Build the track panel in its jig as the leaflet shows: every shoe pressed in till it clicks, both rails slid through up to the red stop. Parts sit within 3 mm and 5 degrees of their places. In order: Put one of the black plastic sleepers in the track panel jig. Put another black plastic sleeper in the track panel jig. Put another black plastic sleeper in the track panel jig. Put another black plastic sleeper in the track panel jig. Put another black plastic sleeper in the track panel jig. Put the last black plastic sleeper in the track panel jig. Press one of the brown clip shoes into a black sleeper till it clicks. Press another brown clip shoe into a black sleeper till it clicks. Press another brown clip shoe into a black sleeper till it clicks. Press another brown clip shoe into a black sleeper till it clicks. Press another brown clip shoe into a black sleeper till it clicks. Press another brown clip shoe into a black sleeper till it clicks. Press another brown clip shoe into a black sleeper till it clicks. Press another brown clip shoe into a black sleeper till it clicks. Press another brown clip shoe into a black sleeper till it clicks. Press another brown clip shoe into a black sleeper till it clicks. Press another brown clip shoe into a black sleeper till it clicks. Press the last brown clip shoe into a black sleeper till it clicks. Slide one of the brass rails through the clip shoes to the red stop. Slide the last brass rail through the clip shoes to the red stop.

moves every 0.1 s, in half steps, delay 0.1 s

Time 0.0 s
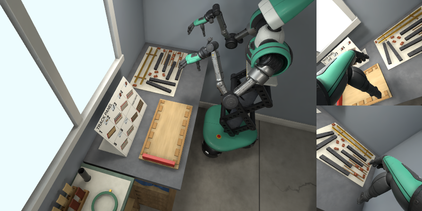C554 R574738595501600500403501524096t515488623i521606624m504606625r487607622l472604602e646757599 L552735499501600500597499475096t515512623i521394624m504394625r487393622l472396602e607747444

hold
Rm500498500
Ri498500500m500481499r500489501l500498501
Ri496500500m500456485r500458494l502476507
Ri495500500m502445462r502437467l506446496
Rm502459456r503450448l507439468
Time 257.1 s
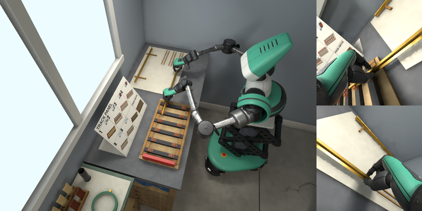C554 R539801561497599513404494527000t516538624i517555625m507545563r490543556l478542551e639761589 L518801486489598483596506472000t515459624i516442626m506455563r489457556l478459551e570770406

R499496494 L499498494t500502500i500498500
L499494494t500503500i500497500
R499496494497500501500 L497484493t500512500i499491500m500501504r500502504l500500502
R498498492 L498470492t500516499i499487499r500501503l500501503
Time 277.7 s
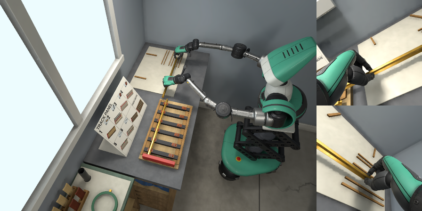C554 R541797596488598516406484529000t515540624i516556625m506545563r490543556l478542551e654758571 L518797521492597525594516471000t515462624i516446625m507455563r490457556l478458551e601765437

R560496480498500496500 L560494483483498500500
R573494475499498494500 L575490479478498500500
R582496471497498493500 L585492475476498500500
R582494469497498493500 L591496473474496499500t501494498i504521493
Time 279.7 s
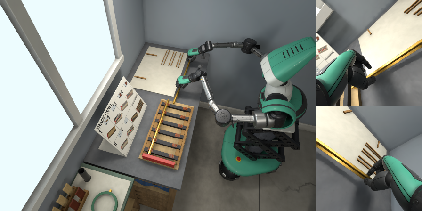C554 R567797587493599515405489528000t516539624i516556625m506545563r490543556l478542551e677759587 L543797514487599501594512468015t515474624i516432625m506456574r490460566l479461559e599769426

L497516501
Rt500513496i502487495 L500514500
L500510500
L500506500
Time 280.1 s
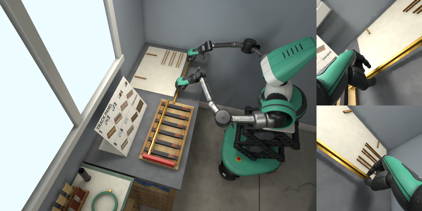C554 R567797587494599515405489528000t515539624i516556625m506545563r490543556l478542551e677759587 L542800514487599501594513467018t515476624i515430625m506456574r490460566l479461560e599771426

hold
hold
L501498498
hold
Lt500495500i499503500
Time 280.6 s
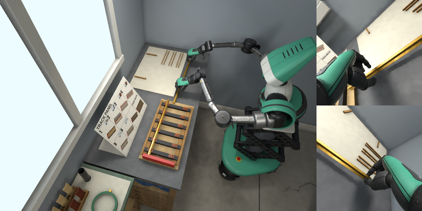C554 R567797587494599515405489528000t515539624i516556625m506545563r490543556l478542551e677759587 L542801514487599501594513467018t515476624i515430625m506456574r490460566l479461560e599771426

L500500500t500494500i499504500
L500502500i500504500
L500502500t500495500i500505500
Lt500496500i500505500
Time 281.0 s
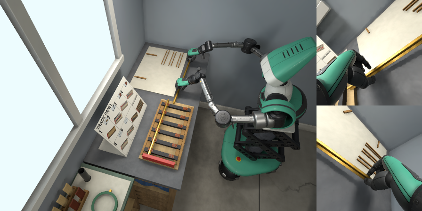C554 R567797587494599515405489528000t515539624i516556625m506545563r490543556l478542551e677759587 L542802514487599501594513467010t515471624i515434625m506456574r490460566l479461560e599771426

L500498500t500496500i500505500
Lt500496500i501505500
L500496500t500496500i501505500
L500494500t500496500i500501500
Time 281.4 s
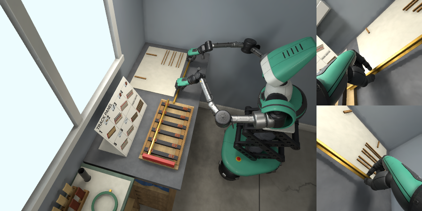C554 R567797587494599515405489528000t515539624i516556625m506545563r490543556l478542551e677759587 L542802514487599501594513467003t515466624i516439626m506456574r490460566l479461560e599771426

L503492499497500501500t500495500
L503490499t500495500
L502486501496500502500t500495500
L502484501493500503500t500499500i500502500
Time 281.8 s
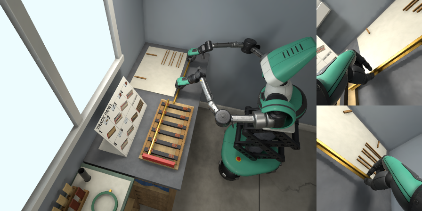C554 R567797587493599515405489528000t515539624i516556625m506545563r490543556l478542551e677759587 L542800514487599500594513467000t515460625i516440626m506456574r490460566l479461560e599771426

L502480501493500503500t500495498i501507498m500500499r500500499l500500499
L502480501493500503500t500498500i501503500m499500500r500500501l501500500
L500482500i501504500
L503490499496500502500i500503501m500500501r500500501l500500501
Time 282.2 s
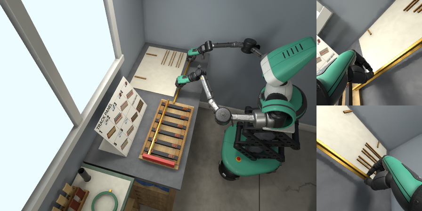C554 R567797587494599515405489528000t515539624i516556625m506545563r490543556l478542551e677759587 L542796515485599496593513467000t515457624i516444625m506456574r490460566l479461559e599768428

L503494499i500505500
Lt500497499i500503499
L500498500t501490497i502509497m500500498r500500498l500500498
Lt501485494i502514494m500500497r500500497
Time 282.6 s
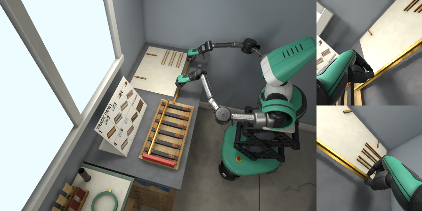C554 R567797587494599515405489528000t515539624i516556625m506545563r490543556l478542551e677759587 L542796515484599494593513466000t515458625i516446626m506456574r490460566l479461560e599768429

Lt502484494i503515494l501500498
L499500497501500498500t501490496i502511496
L498504496505500496500t501504499i500498499m500500501r500500501l500500501
L496510492509500494500t500517500i498486500m500500502r500500502
L495512489512500493500t500519500i498484500m500500503l500500502
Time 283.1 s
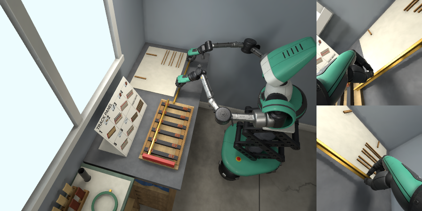C554 R567797587493599515405489528000t515539624i516556625m506545563r490543556l478542551e677759587 L542796514485599496593512467000t515457624i517447626m506456572r491460564l479461558e599768428

L496516492509500497500
L498518496e501504488
L498520499
L498516499i500499500
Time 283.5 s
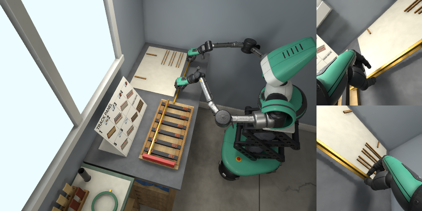C554 R567797587494599515405489528000t515539624i516556625m506545563r490543556l478542551e677759587 L541799513488599502594512467017t515476624i515431626m506456575r491460566l479461560e599770425

L500516500
L500512500
L500506500
hold
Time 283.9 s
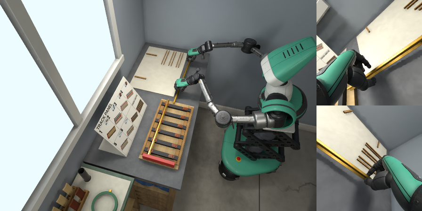C554 R567797587494599515405490528000t515539624i516556625m506545563r490543556l478542551e677759587 L541803513488599502594512467018t515477624i515430626m506456575r491460566l479461560e600771425

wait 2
Lt500499500i500502500
Lt500495500i500505500
Li500505500
Lt500496500i500506500
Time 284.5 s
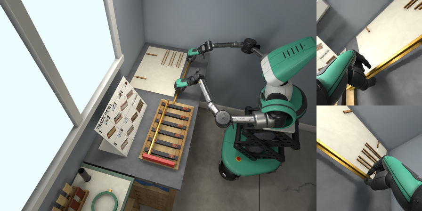C554 R567797587494599515405489528000t515539624i516556625m506545563r490543556l478542551e677759587 L541803513488599502594512467016t515475624i515432626m506456575r491460566l479461560e600771425

Lt500496500i500506500
Li500506500
Lt500497500i501506500
Lt500496500i501506500
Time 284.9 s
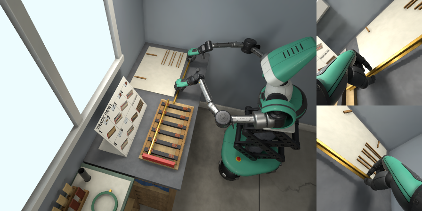C554 R567797587494599515405489528000t515539624i516556625m506545563r490543556l478542551e677759587 L541803513488599502594512467007t515470624i515440626m506456575r491460566l479461560e600771425

Lt500496500i501506500
Lt500496500i500504500
Lt500496500i500501499
Lt500496500
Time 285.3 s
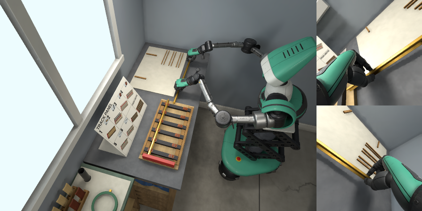C554 R567797587494599515405489528000t515539624i516556625m506545563r490543556l478542551e677759587 L541803513488599502594512467000t515466624i516445626m506456575r491460566l479461560e600771425

Lt500497499i501507498m500500499
Lt501493497i502513496m500500497r500500498l500500498
Lt501488495i503518494r500500497
Lt501486495m500500497l501500497
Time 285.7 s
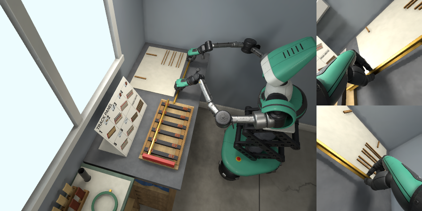C554 R567797587493599515405489528000t515539624i516556625m506545563r490543556l478542551e677759587 L541803513488599502594512467000t515465624i516446626m506456573r491460565l479461559e600771425

Lm500500497r500500497
Lm500500497r500500497l501499497
L500496500m500500497
L500492500498500499500m500500497r499500497l500500498
L502490501497500501500m500500497l500500498
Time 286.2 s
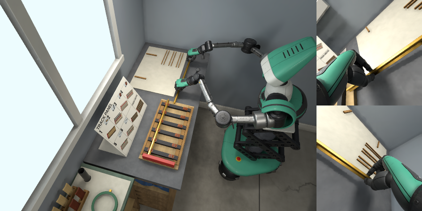C554 R567797587493599515405489528000t515539624i516556625m506545563r490543556l478542551e677759587 L541803513488599501594512467000t515465624i516448626m506456569r491460561l479460555e600771425

L502484501496500502500m500500497r500499497l500500498
L503482499496500502500
L502478501493500503500t502485495m500500497l500499498
L503476502493500503500
